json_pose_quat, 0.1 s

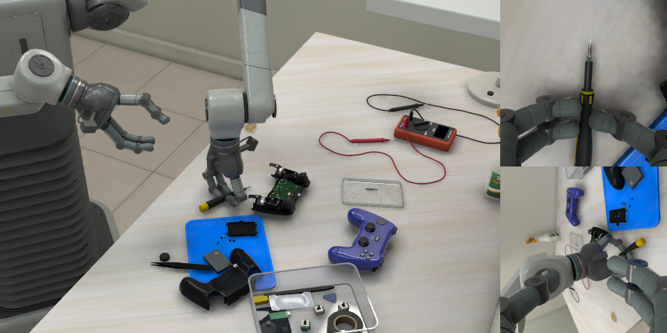R 497 273 965, 33 80 -50, -19 -46 -87, 47, tips 0 -33 146, 12 32 147, -12 32 147. L 498 416 749, 0 0 -100, 96 29 0, 5, tips 0 13 129, 12 -9 130, -12 -10 130. Camera 1587 58 1738, -74 28 -62, 35 94 1
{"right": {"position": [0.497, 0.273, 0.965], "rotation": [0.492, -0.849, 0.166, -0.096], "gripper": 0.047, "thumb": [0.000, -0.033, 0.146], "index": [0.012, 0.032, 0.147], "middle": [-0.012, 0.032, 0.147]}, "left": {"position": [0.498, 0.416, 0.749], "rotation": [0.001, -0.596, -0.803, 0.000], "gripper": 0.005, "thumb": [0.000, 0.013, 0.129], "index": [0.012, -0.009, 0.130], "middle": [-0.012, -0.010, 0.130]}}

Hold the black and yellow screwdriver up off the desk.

{"left": {"position": [0.498, 0.416, 0.750], "gripper": 0.000, "thumb": [0.000, 0.005, 0.125], "index": [0.012, -0.002, 0.127], "middle": [-0.012, -0.003, 0.127]}}
